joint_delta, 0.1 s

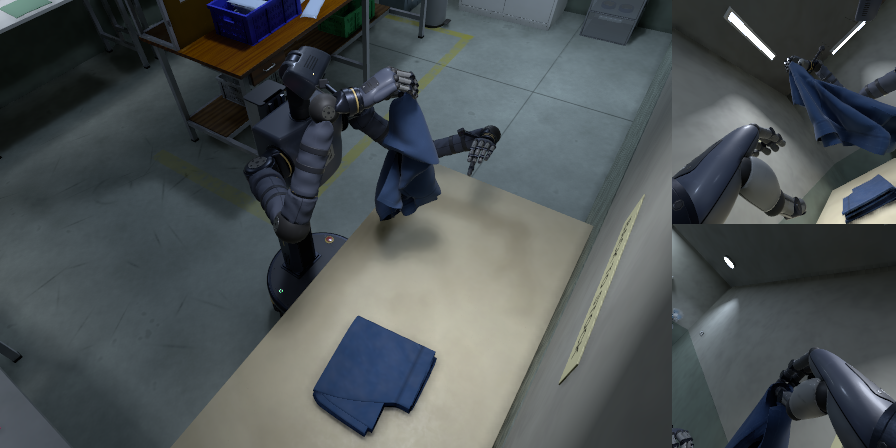R joints 106 30 -36 96 -95 61 -159, 458 -22 1501, 44 70 -57, 30 49 82, 0, tips 17 47 121, 21 60 125, 3 59 125, -12 54 122, -27 57 109. L joints 38 22 17 73 117 -94 -61, 562 255 1091, 18 -92 -34, -6 33 -94, 80, tips 15 0 124, 21 -94 125, 4 -94 125, -12 -95 121, -28 -96 106. Torso joints 666. Base. Camera 931 -851 2147, -43 47 -77, 79 61 -7

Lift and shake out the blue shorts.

Rt501520490i499483494m501492496r500500500l500500500 L500500500501500500500501t500500500i500500500m500500500r500500500l500500500 B500500500
